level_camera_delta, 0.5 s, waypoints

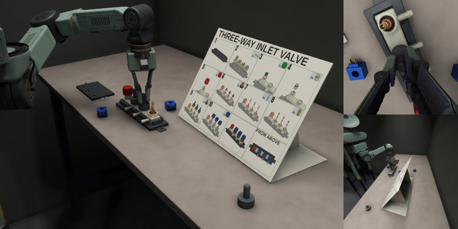R -100 461 1096, 0 100 0, -98 0 -19, 12. Base. Camera 1391, -1 44 90, 100 2 0

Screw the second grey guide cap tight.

R500501500500632500488 B500500500
